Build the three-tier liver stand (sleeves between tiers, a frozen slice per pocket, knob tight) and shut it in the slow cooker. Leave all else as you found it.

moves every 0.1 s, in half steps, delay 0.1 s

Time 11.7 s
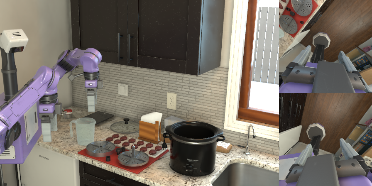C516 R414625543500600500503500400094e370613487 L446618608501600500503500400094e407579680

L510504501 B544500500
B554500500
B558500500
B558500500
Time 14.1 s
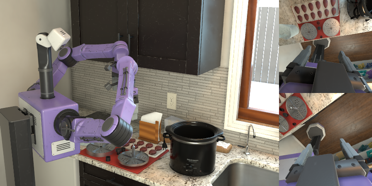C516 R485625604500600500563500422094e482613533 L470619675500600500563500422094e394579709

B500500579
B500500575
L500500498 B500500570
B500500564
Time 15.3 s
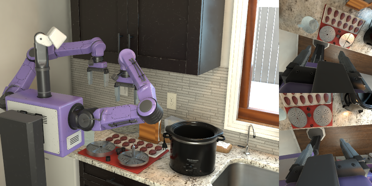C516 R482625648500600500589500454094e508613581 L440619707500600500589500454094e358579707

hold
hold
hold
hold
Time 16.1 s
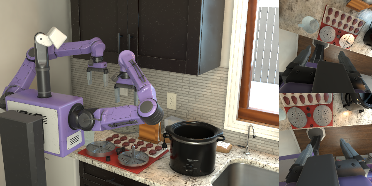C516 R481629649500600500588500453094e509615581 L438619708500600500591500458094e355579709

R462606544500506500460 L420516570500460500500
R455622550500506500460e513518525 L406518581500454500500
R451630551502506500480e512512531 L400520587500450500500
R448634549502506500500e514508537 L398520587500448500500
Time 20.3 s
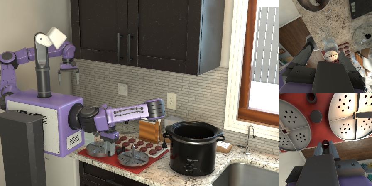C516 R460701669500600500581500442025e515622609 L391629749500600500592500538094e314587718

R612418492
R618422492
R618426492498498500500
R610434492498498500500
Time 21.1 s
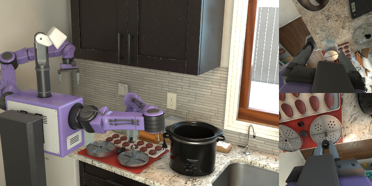C516 R489684667500600500582500443025e512627586 L391629749500600500592500538094e314587718

hold
hold
hold
R500508500
R500516500
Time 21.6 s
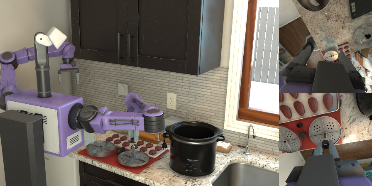C516 R490685667500600500582500443025e512627586 L391629749500600500592500538094e314587718

R500526500
R502532500
R502536500502498500500
R500540500
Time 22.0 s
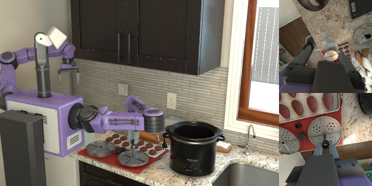C516 R490689667500600500582500443025e512627586 L391629749500600500592500538094e314587718

R500548500
R500560500500500500500
R500570500
R500572500
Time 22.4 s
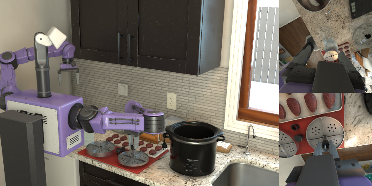C516 R490698667500600500582500443025e513628587 L391629749500600500592500538094e314587718

R502560500
R502546498
R502526500
R500514500
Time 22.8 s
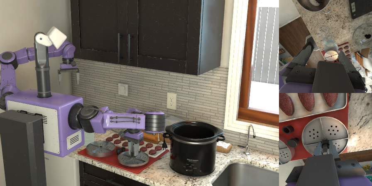C516 R490706667500600500582500443025e513629589 L391629749500600500592500538094e314587718

hold
hold
hold
R500500500500500500510
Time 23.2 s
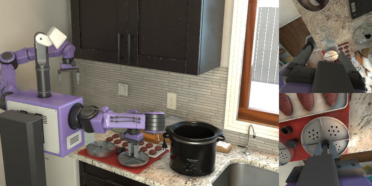C516 R490707667500600500582500443025e513629590 L391629749500600500592500538094e314587718

R500500500500500500509
hold
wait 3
R500488500
R500472500
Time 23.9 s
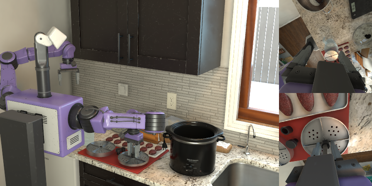C516 R490706667500600500582500443034e513629590 L391629749500600500592500538094e314587718

R500440500
R502414502500500500514
R509404518
R518412539e505476526
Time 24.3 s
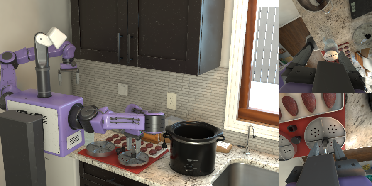C516 R491695668500600501582500443048e513628587 L391629749500600500592500538094e314587718

R529458567
R541510588498502500500
R547550600
R549568604
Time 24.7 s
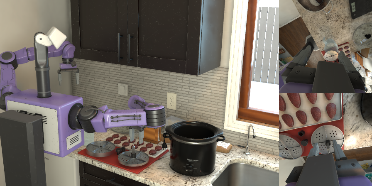C516 R496693679500600499582500443048e514622599 L391629749500600500592500538094e314587718

R547570602502502500500
R543566594e497508598
R536554574
R525540553
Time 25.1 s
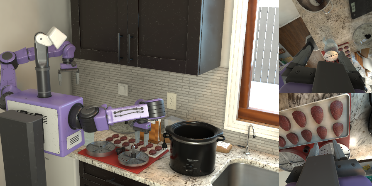C516 R503703694499600499581500442048e514622616 L391629749500600500592500538094e314587718

R516524531
hold
hold
hold
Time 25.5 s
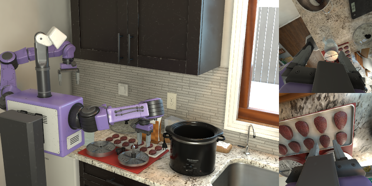C516 R505706698500600500581500442048e514623620 L391629749500600500592500538094e314587718

hold
hold
R500504500500498500500
R500510502500494500500
R500522502500490500500
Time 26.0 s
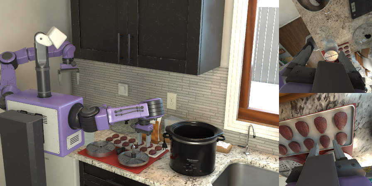C516 R505706698500600500582500443048e514623620 L391629749500600500592500538094e314587718

R500532504500486498500
R500536502
R500532502
R500520500
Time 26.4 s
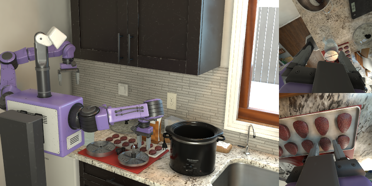C516 R505711699500600500585500448048e513625622 L391629749500600500592500538094e314587718

hold
hold
R498502500500500500487
hold
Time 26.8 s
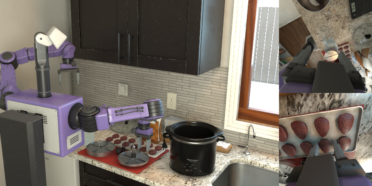C516 R505713699501600500585500448046e513625622 L391629749500600500592500538094e314587718

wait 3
R500500500500500500495
hold
hold
R500486498
R498470496500496500500
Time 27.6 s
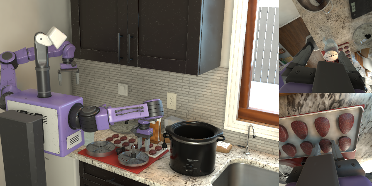C516 R505712699501600500585499448038e513625622 L391629749500600500592500538094e314587718

R487444487500488502500e504488470
R477428473500478502500
R462442458500466500500
R451466448500458500500
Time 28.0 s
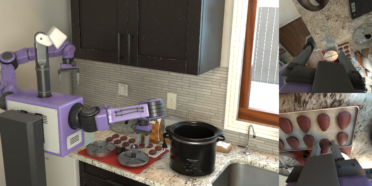C516 R502703696500600501590500456038e514623616 L391629749500600500592500538094e314587718

R445492441498452500500
R445504441498450502500
R445510441498450502500
R447510445500452502500
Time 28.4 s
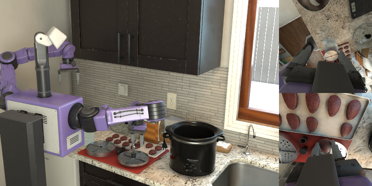C516 R493703686500600500598500482038e515623609 L391629749500600500592500538094e314587718

R458508454500462500500
R468506466500472500500
hold
hold
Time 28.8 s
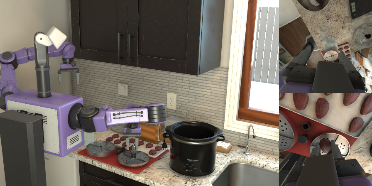C516 R488704680500600500600500499038e515625604 L391629749500600500592500538094e314587718

hold
hold
hold
hold
R500502500500494500500e500508500
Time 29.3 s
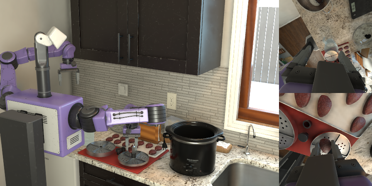C516 R487704680500600500600500500038e515625604 L391629749500600500592500538094e314587718

R500506502500488500500
R502512504500480500500
R502518506500476500500
R502528506500480500500
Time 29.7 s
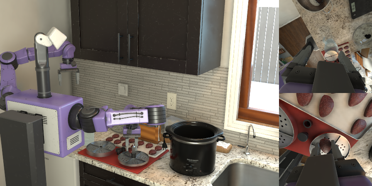C516 R487705680500600500600500509038e515626605 L391629749500600500592500538094e314588718

R500534504500488500510
R500526502500494500507
R500516500
hold
